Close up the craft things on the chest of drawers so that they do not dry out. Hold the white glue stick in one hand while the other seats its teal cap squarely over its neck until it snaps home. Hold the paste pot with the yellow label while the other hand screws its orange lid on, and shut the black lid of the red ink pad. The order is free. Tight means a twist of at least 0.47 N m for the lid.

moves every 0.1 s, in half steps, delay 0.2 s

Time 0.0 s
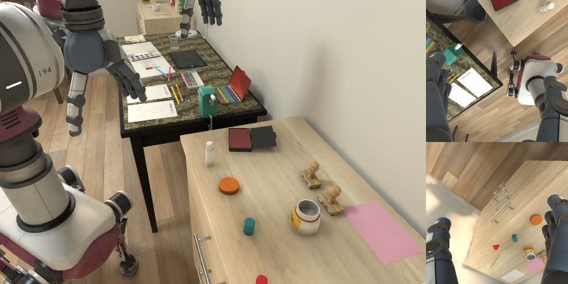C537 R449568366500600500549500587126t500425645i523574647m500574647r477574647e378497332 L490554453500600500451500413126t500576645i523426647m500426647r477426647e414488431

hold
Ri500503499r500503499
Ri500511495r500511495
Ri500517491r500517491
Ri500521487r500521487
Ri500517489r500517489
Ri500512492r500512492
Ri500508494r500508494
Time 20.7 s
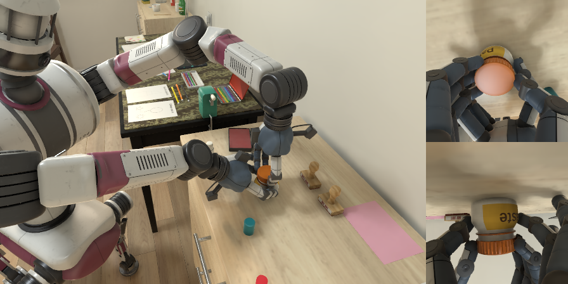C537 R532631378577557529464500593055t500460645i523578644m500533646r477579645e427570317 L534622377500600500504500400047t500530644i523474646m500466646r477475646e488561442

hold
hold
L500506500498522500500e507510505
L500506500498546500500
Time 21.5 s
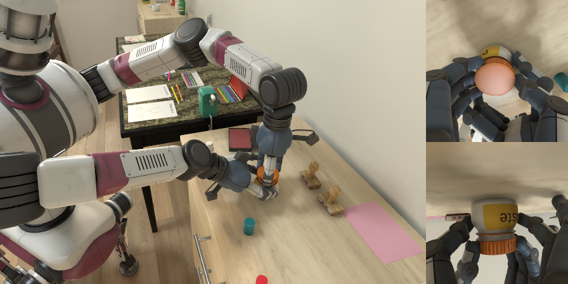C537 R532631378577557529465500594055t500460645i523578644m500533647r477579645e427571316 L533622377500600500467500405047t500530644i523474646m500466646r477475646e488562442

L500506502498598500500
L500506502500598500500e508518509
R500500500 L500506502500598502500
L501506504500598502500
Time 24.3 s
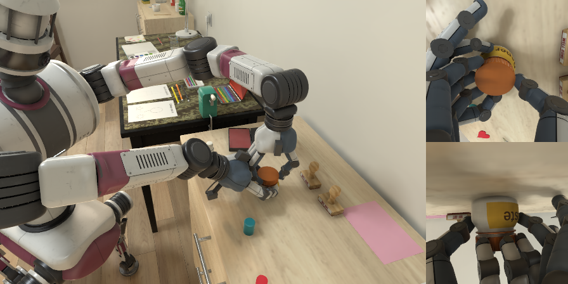C537 R532630378578557527467501594054t500462644i523578644m500533647r477579645e427571317 L534623377499600500600501491047t500530644i523474646m500466646r477476646e493574444

Lt500481495i500507499m500517497r500505499
Lt500494499i500503500m500506500r500502500
Lt500501500i500499500m500499500r500499500
Lt500502500i500498500m500498500r500498500
Lt500503500i500497500m500497500r500496500
L502504502t500504500i500496500m500496500r500494501
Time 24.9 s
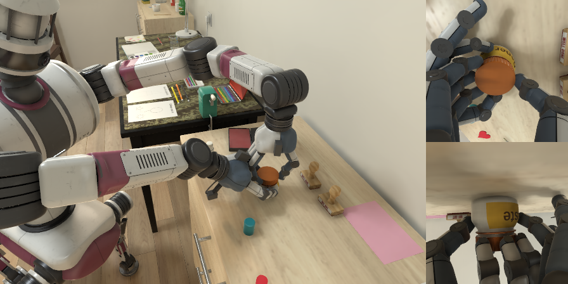C537 R532631378578557527467501594054t500461644i523578645m500533647r477579645e427571317 L534623377499600500600501490049t500532645i523473646m500465646r477476646e493574444

Lt500512500i500486500m500489500r500481501
Lt500510500i500484500r500479500
R500502498502498502500 Li500484499m500495500r500480499
Li500486499m500502500r500485499
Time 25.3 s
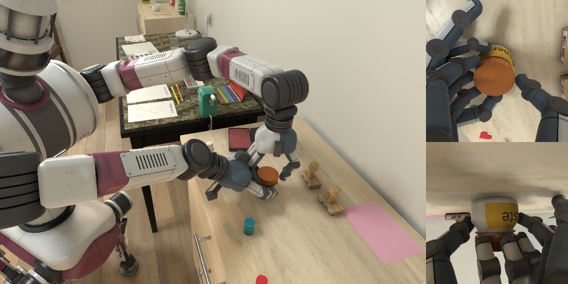C537 R532631378577557528465501594054t500461644i523578645m500532647r477579645e427571316 L534623377499600500599501489059t500536645i523468646m500460646r477470646e493575444

L496494501i500488499m500504500r500489499
Rt500527494m500461483 L496478501e498496502
L498458500r500495499e495488497
L507442503r500496499e492480489
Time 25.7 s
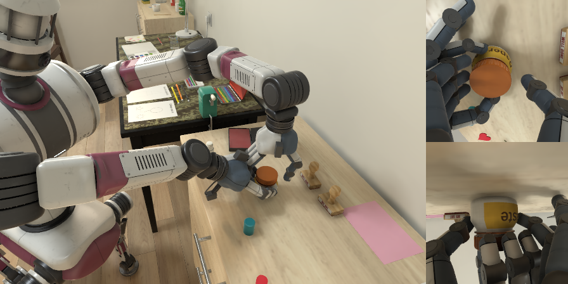C537 R531630378577556529464501593054t500460644i523578645m500532647r477581644e427570316 L535624377500600500599500489069t500543645i523458646m500456646r477454647e493575444

L515434505r500499499
L513426506500500500500i500499500r500502499
R500500500 L507416505500494500500i500506500r500506500
R502484500 L494418509500470500500i500507501r500507501
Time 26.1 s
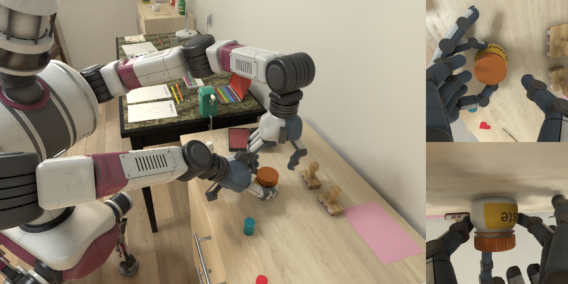C537 R532630378577557530464500593054t500460644i523578645m500532647r477579645e427570316 L537613378500600500599500488068t500543645i523451646m500457646r477450646e492571441

R504466497e492468512 L482424512502444500500i500506501
R508444488500496500500e487460509 L475426517502432500500e483464507
R514434475500492500500e486476492 L469426516500430500500e486466513
R527438458500492502500e493512473 L469432516500430500500e484466513
